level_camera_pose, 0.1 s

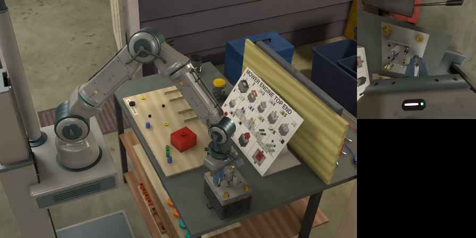R 138 1079 1020, 0 100 0, -74 0 -67, 10. Base. Camera 1926, 0 62 78, 100 0 0
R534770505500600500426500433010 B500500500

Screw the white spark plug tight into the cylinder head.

R534769505500600499402500480000
